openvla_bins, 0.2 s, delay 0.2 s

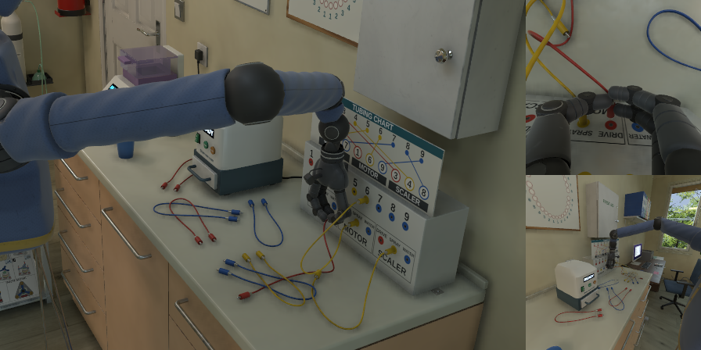R 173 116 1907, -1 89 46, -54 -39 75, 0, tips 0 -14 158, 15 2 158, -15 11 160. Base. Camera 1909, 5 -90 -44

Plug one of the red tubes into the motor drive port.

131 127 131 129 129 128 0 128 128 128 128 128 128 128 128 128 128 128 128
